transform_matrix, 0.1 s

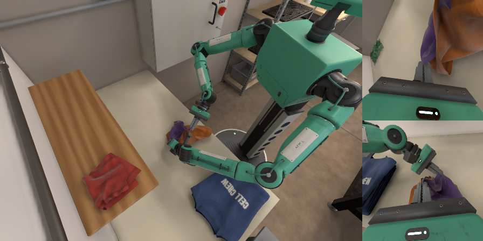R 546 -11 943, 64 51 -57, 62 -79 -1, 3. L 674 -6 849, 17 -75 -64, -60 43 -67, 2. Base. Camera 818 473 1776, -22 -54 -81, -95 31 5
right matrix: 0.456 0.619 0.640 0.546 0.350 -0.786 0.511 -0.011 0.819 -0.009 -0.574 0.943; gripper: 0.003
left matrix: -0.782 -0.599 0.173 0.674 -0.497 0.433 -0.752 -0.006 0.375 -0.674 -0.637 0.849; gripper: 0.002
base: 0.000 0.000 0.000

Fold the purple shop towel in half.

right matrix: 0.455 0.619 0.640 0.546 0.350 -0.785 0.511 -0.011 0.819 -0.008 -0.574 0.943; gripper: 0.001
left matrix: -0.696 -0.675 0.246 0.672 -0.591 0.343 -0.731 0.010 0.408 -0.654 -0.637 0.849; gripper: 0.000
